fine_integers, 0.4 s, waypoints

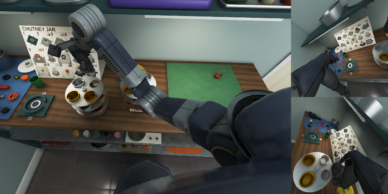R 562 52 276, 2 1 -100, 87 49 2, 33, tips 15 13 124, 15 77 125, 6 45 63, -10 43 56, -22 42 51. L 485 368 393, 0 0 -100, -100 0 0, 96, tips 15 12 123, 21 -106 124, 4 -106 125, -13 -107 122, -28 -104 102. Base. Head -22 57. Camera 99 -24 656, 50 -21 -84, -38 -92 0
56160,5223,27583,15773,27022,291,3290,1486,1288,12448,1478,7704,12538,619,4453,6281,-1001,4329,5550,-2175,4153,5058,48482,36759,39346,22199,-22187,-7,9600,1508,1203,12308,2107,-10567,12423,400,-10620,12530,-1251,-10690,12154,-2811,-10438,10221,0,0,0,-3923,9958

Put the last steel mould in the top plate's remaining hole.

55939,5374,22026,15855,27084,97,1789,1524,2568,12330,1603,6468,12344,618,4455,6351,-1014,4358,5525,-2135,4152,5061,48492,36761,39342,22197,-22184,-13,9600,1508,1203,12308,2107,-10567,12423,400,-10620,12530,-1251,-10690,12154,-2811,-10438,10221,6,13,3,-3917,9955
